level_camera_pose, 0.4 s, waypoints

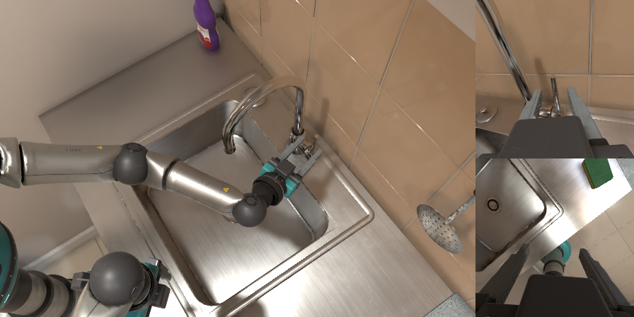R -201 813 107, 0 100 0, -21 0 -98, 80. L 95 933 460, 59 31 75, 76 9 -64, 40. Camera 1073, -7 90 42, 100 7 0
R450703277500600500479500402080 L524733365559531575576509436040

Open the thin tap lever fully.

L529736372559531575576508436030
